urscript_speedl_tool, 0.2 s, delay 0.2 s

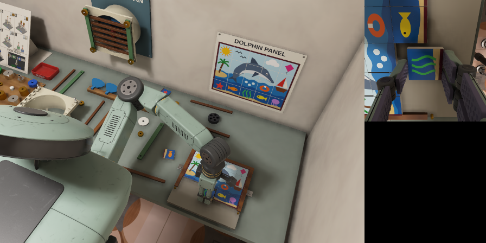R 128 989 524, 0 100 0, -39 0 -92, 44. Base. Camera 1040, 3 76 65, 100 -4 0

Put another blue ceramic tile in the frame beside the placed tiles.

speedl(in_tool([0.001, -0.004, 0.057, 0.00, 0.00, 0.00]), a=5)
rq_move(173)
set_base([0.000, 0.000, 0.00])
